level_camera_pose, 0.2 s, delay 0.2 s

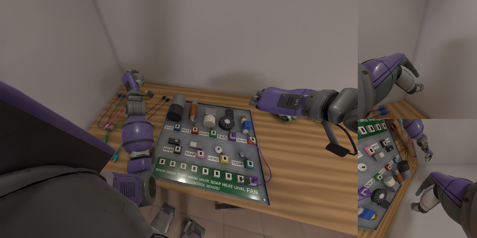R 273 284 282, 25 67 70, -95 2 32, 13, tips 15 27 124, 15 67 125, 6 44 74, -10 40 66. L -201 344 551, 18 30 94, 67 66 -34, 12, tips 15 -27 124, 15 -66 125, 7 -44 75, -10 -41 66. Base. Head 28 52. Camera 1406, 0 79 61, 100 0 0
R568571321525567570405502532013t500500500i500500500m500500500r500500500 L450586388518530594567566466012t500500500i500500500m500500500r500500500 B500500500 E500500

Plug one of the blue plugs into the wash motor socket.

R568571321525567570405501532013i499500500m500499499 L427599391508556582591530470012
